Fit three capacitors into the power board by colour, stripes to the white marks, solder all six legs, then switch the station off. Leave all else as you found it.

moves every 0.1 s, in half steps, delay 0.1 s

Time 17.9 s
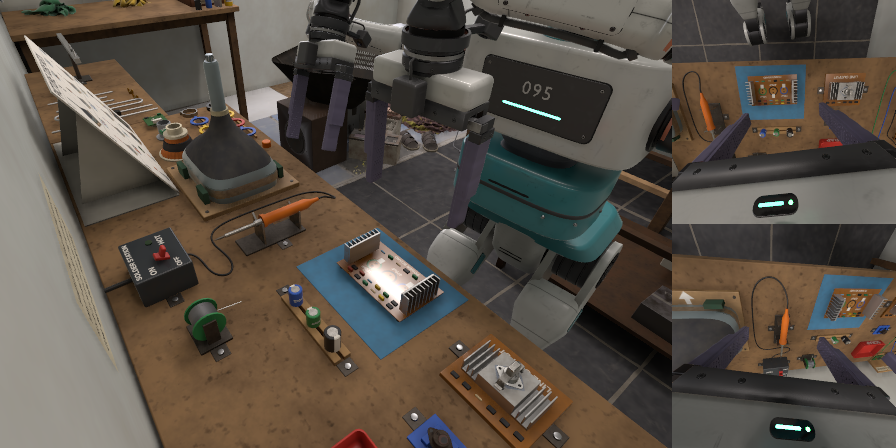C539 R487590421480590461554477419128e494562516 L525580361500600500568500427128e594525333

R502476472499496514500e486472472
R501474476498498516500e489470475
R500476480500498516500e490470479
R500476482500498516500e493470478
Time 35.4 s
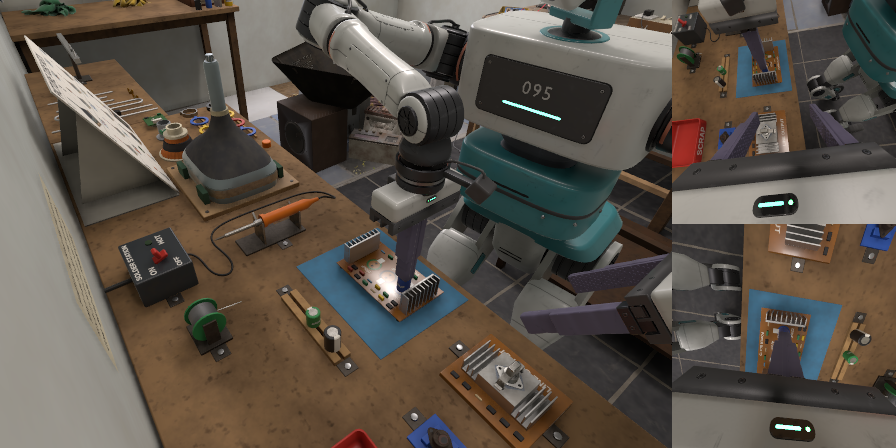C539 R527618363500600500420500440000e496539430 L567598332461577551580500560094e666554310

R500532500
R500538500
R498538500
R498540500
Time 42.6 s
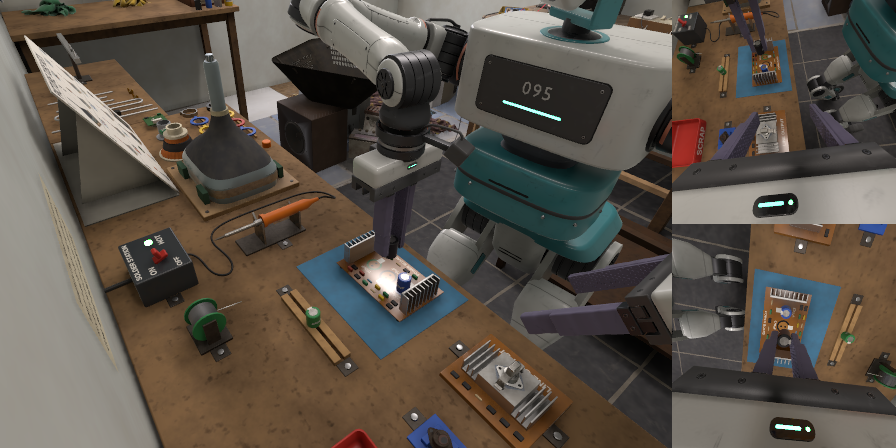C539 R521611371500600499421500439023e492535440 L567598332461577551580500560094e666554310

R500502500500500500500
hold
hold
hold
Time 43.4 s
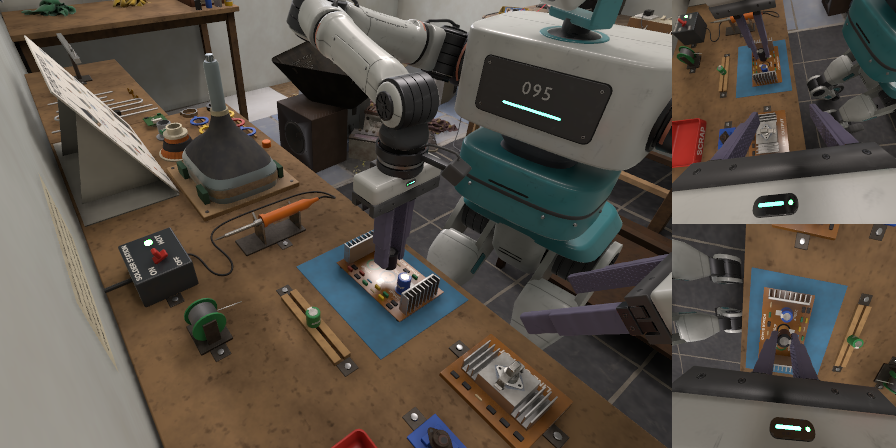C539 R522618370500600500420500440023e492538438 L567598332461577551580500560094e666554310

R498524500
R500518500
R500514500
R500518500
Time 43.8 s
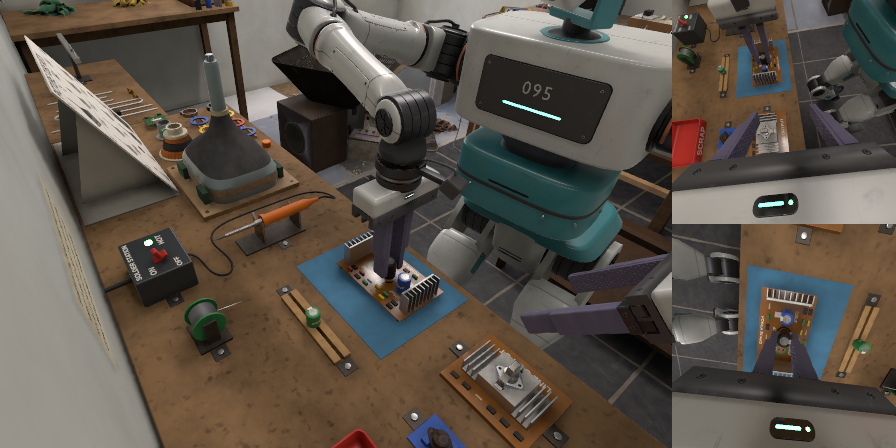C539 R522622370500600500420500440023e491541437 L567598332461577551580500560094e666554310

R498518500500500500500
hold
R498506500
hold
R498504500
R498502500
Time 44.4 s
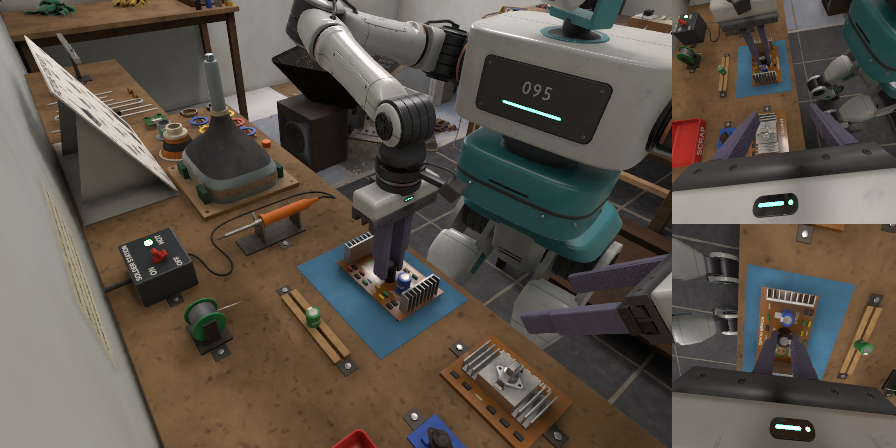C539 R522623370500600500420500440023e491541437 L567598332461577551580500560094e666554310

hold
hold
R498502500500500500510
hold
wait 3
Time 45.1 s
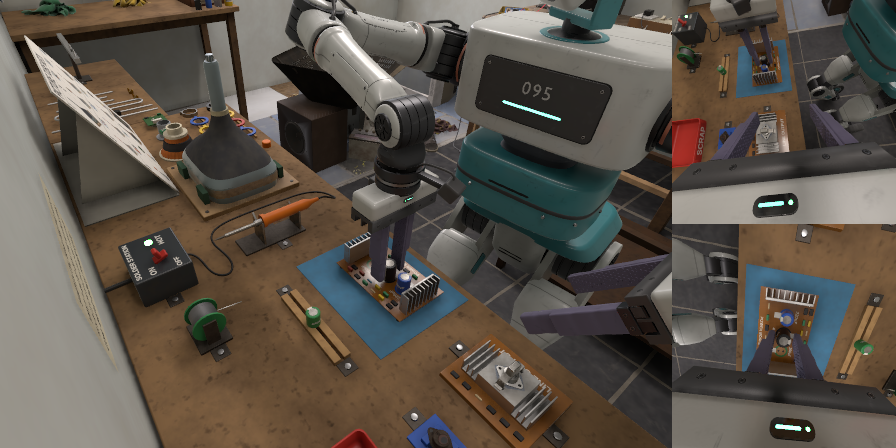C539 R522623370500600500420500440033e491542437 L567598332461577551580500560094e666554310

hold
R502494500
R502482500
R498462498500498500500
R495440495500494500500
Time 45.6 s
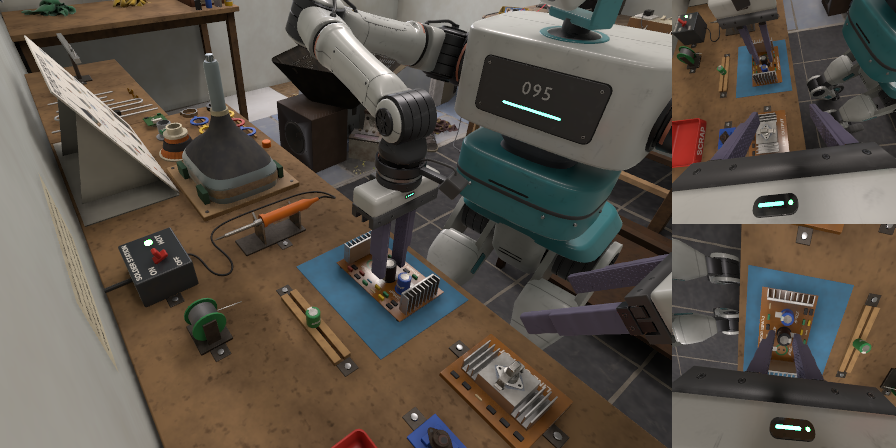C539 R522621370500600500420500440033e491541438 L567598332461577551580500560094e666554310

R484442488500478500500
R466464476500452500500
R456490468502436500500e504510484
R455502463500432500500
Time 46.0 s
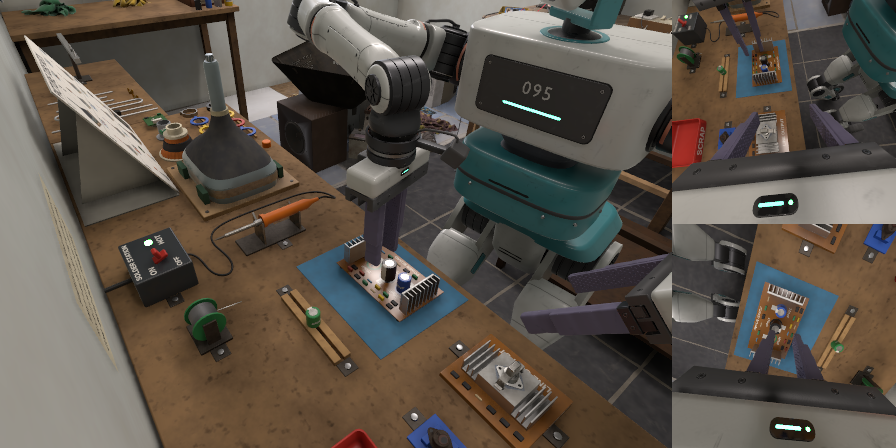C539 R517611366500600500438500422033e492538438 L567598332461577551580500560094e666554310

R455504463500432500500
R453506465500432502500
R453506463500432502500
R455506463500432500500
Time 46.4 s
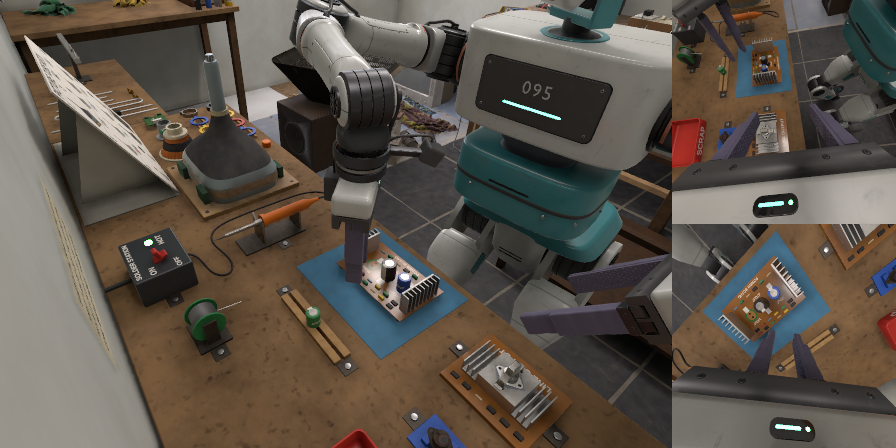C539 R507612358500600500484500401033e493543433 L567598332461577551580500560094e666554310

R453506463498432500500
R453506465498430502500
R456508466500434502500
R460510468500440502500
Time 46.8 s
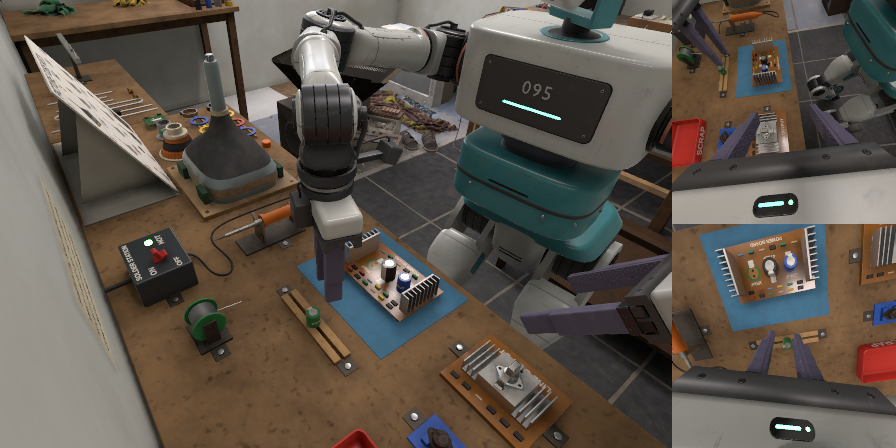C539 R496613351501600500535500406033e495547426 L567598332461577551580500560094e666554310

R470516477500456502500
R486522489498478502500
R497520497
R498510502
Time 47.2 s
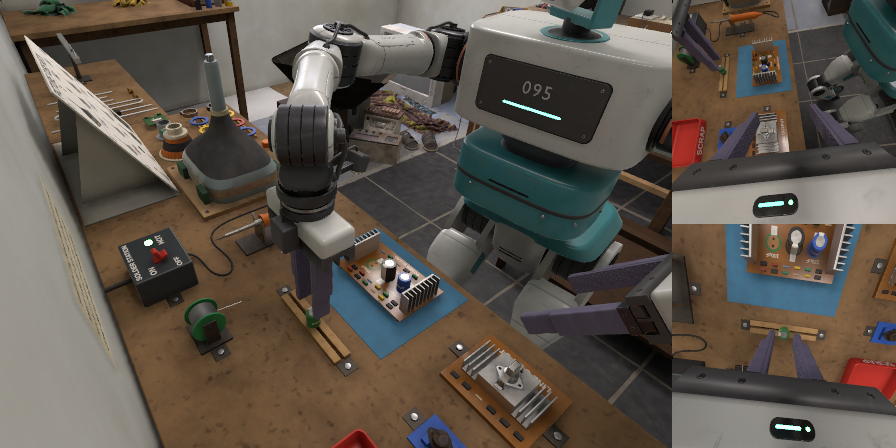C539 R492617347500600500559500419033e499551421 L567598332461577551580500560094e666554310

R498502500500500500500
hold
hold
hold
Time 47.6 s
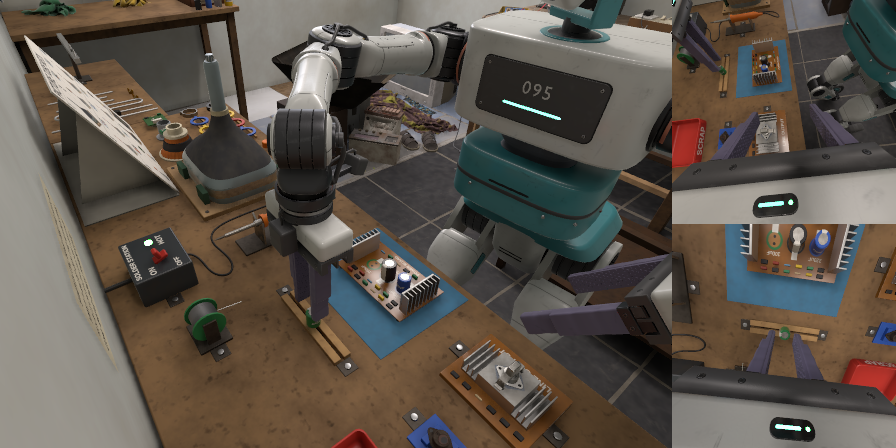C539 R491618347500600500559500419033e498552421 L567598332461577551580500560094e666554310

R500512498
R500524498
R500530498
R500526500
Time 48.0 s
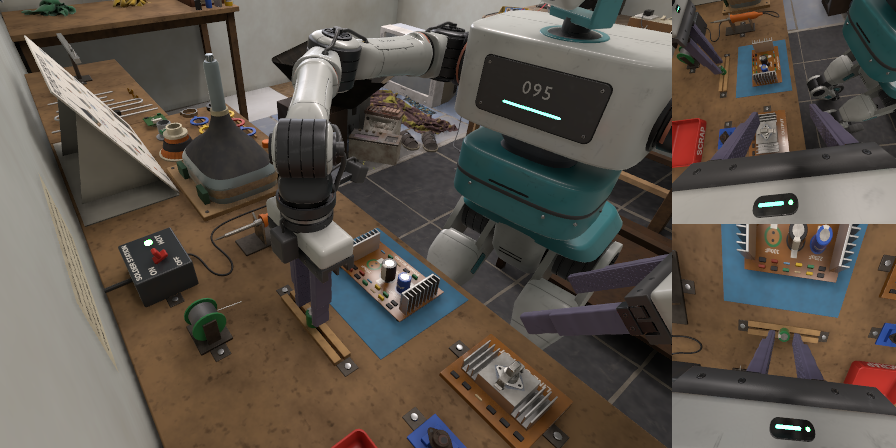C539 R491621346500600500559500419033e498553421 L567598332461577551580500560094e666554310

R500516500
hold
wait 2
R500500500500500500467
hold
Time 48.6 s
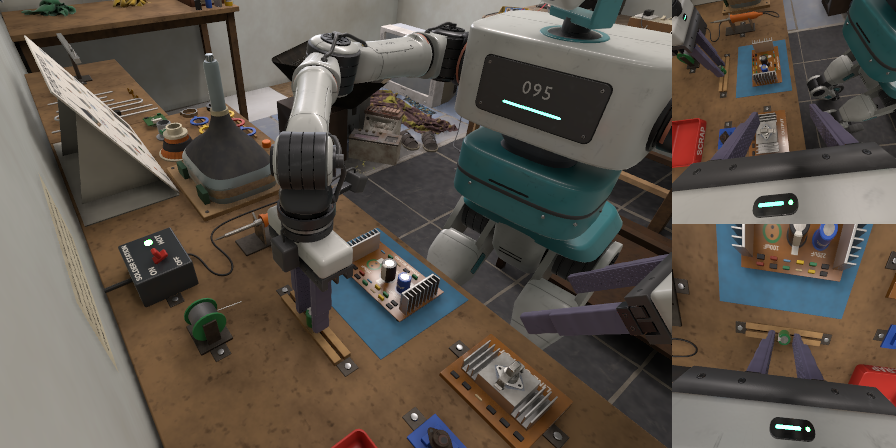C539 R491624346500600500559500419033e498555421 L567598332461577551580500560094e666554310

hold
hold
hold
hold
R500494500
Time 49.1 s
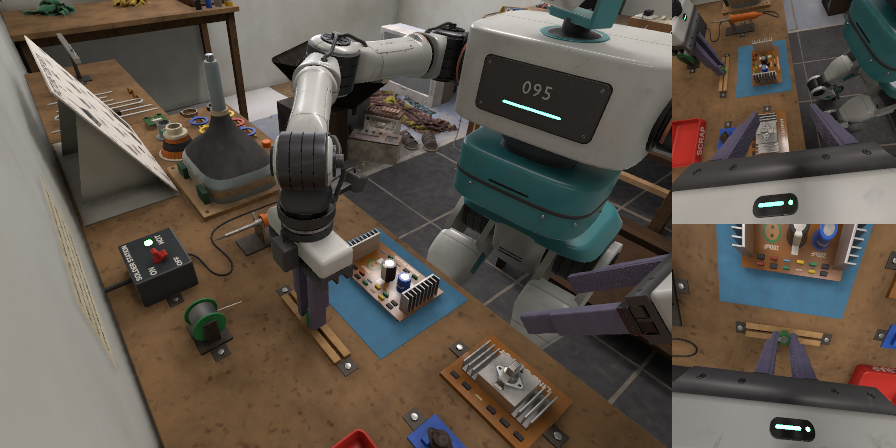C539 R491624346500600500559500419020e498555421 L567598332461577551580500560094e666554310

R500482500
R502460500500502500500
R503438503500504500500
R511434515500520500500
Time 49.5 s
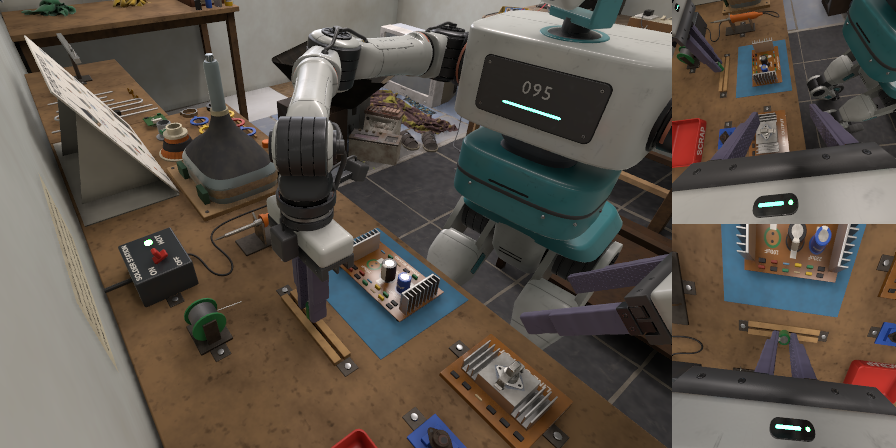C539 R491618346500600500558500418020e498553421 L567598332461577551580500560094e666554310

R524450532500546500500e485460531
R533470544500562500500
R536488549502566498500
R538500550502568498500
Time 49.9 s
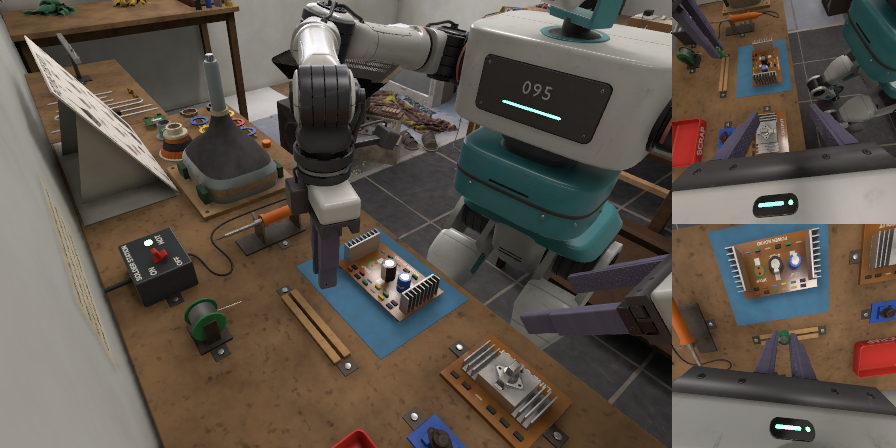C539 R497608354499600499526499403020e495545428 L567598332461577552580500560094e666554310

R538502550500570498500
R538500550500570498500
R536500549500568498500
R536502549500568498500e492478537
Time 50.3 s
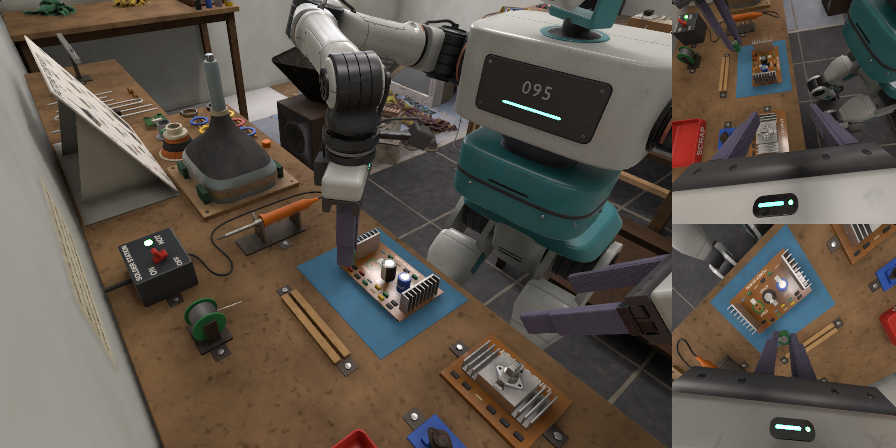C539 R505608365500600500474499403020e491542437 L567598332461577552580500560094e666554310

R538502550500570498500
R537502545502566500500
R534504542502560500500
R524510532500546498500
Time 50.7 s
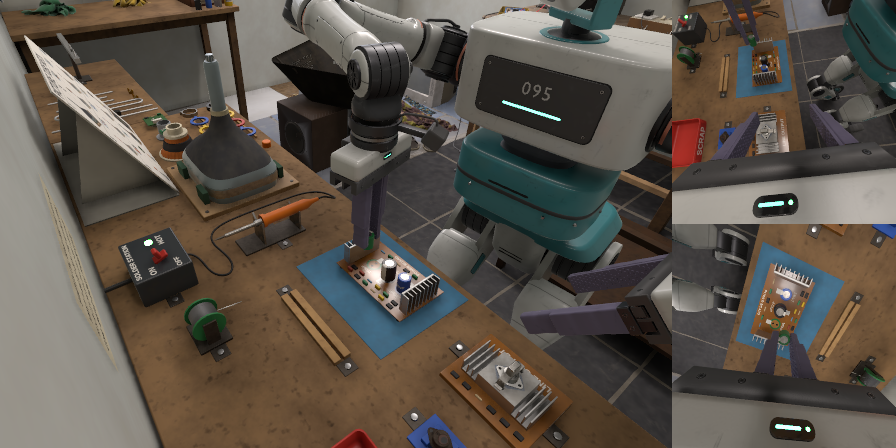C539 R513609375499600500431499428020e489537445 L567598332461577552580500560094e666554310

R513518517500524498500
R503518505
R502508500500502500500
hold
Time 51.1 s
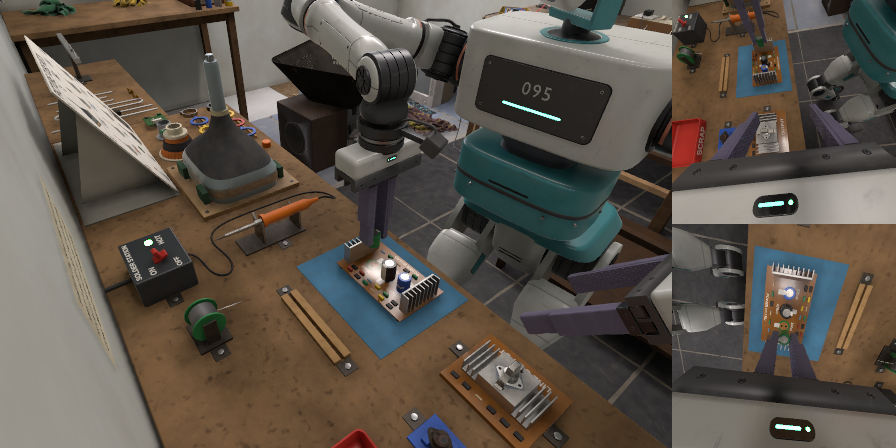C539 R516612378500600500420500440020e488537448 L567598332461577551580500560094e666554310

hold
hold
hold
R501518496
R503536495
